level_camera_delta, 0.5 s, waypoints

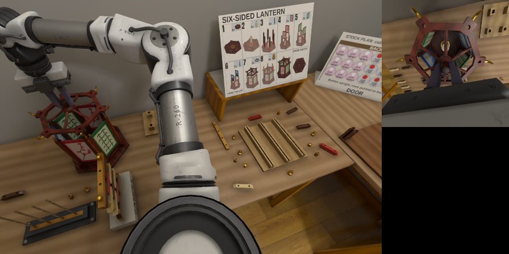R -400 396 407, 0 100 0, 93 0 37, 21. Base. Head 0 52. Camera 680, 0 79 62, 100 0 0

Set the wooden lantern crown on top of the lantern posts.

R500522500500500500479 B500500500 E500499
